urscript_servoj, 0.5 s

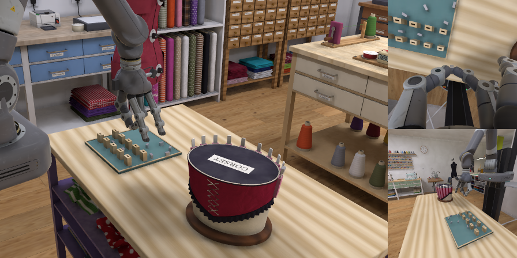R joints -27 26 -14 119 1 41 80, 510 119 963, 1 1 -100, 7 -100 -1, 2, tips 0 -15 175, 30 100 174, 0 10 177, -30 98 175. Torso joints 820. Base. Camera -201 -898 1520, 63 65 -42, 73 -68 4
servoj([-0.4672, 0.4582, -0.2478, 2.0791, 0.0211, 0.7154, 1.3947])
rq_move(252)
set_thumb([0.000, -0.015, 0.175])
set_index([0.030, 0.100, 0.174])
set_middle([0.000, 0.010, 0.177])
set_ring([-0.030, 0.098, 0.175])
set_torso([0.820])
set_base([0.000, 0.000, 0.0000])

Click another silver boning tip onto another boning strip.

servoj([-0.2546, 0.3699, -0.2611, 2.0016, -0.0795, 0.9223, 0.9799])
rq_move(255)
set_thumb([0.000, 0.001, 0.169])
set_index([0.030, 0.095, 0.177])
set_middle([0.000, -0.014, 0.165])
set_ring([-0.030, 0.096, 0.176])
set_base([0.000, 0.000, -0.0002])
